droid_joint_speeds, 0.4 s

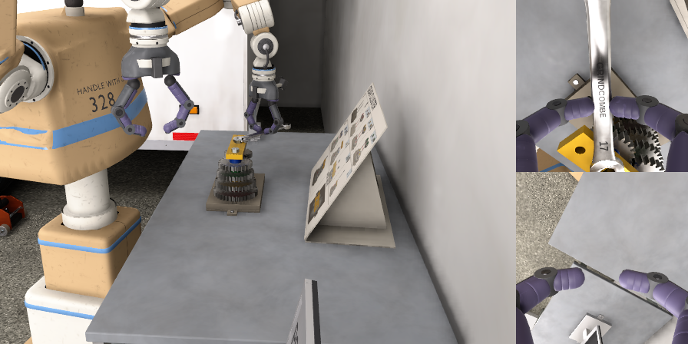R joints 153 33 -118 122 -72 47 133, 302 -247 291, 0 0 -100, 76 65 0, 28, tips 0 -23 130, 0 22 131. L joints 127 43 -126 118 -69 17 -48, 352 311 131, 0 -1 -100, 88 -47 0, 12, tips 0 14 130, 0 -14 131. Torso joints 484. Base. Camera 679 -1048 562, -23 90 -36, 97 25 1

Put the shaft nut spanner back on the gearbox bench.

[0.00, 0.00, 0.00, 0.00, 0.00, 0.00, 0.00, 0.78, 0.000, 0.000, 0.000, 0.000, 0.000, 0.000, 0.08, 0.06, -0.13, -0.05, 0.02, 0.03, -0.15, 1.00, 0.000, -0.005, -0.002, 0.000, 0.008, -0.005, -0.001, 0.000, 0.000, 0.000]
